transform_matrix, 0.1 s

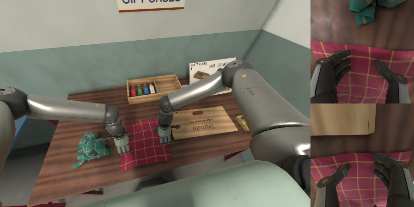R 415 -127 833, -2 1 -100, -100 1 2, 56, tips 0 -38 145, 23 36 146, 0 36 146, -23 36 146. L 413 113 828, -2 0 -100, 100 0 -2, 56, tips 0 38 145, 23 -36 146, 0 -36 146, -23 -36 146. Base. Head -12 50. Camera 131 -16 1533, 63 -13 -77, -21 -98 0
right matrix: -0.006 -1.000 -0.019 0.415 -1.000 0.005 0.015 -0.127 -0.014 0.019 -1.000 0.833; gripper: 0.056; thumb: 0.000 -0.038 0.145; index: 0.023 0.036 0.146; middle: 0.000 0.036 0.146; ring: -0.023 0.036 0.146
left matrix: 0.000 1.000 -0.021 0.413 1.000 0.000 -0.001 0.113 -0.001 -0.021 -1.000 0.828; gripper: 0.056; thumb: 0.000 0.038 0.145; index: 0.023 -0.036 0.146; middle: 0.000 -0.036 0.146; ring: -0.023 -0.036 0.146
base: 0.000 0.000 0.000
head: -0.210 0.871

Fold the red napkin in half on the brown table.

right matrix: -0.005 -1.000 -0.018 0.416 -1.000 0.005 0.015 -0.127 -0.015 0.018 -1.000 0.822
left matrix: 0.000 1.000 -0.021 0.413 1.000 0.000 -0.002 0.113 -0.002 -0.021 -1.000 0.817; gripper: 0.055
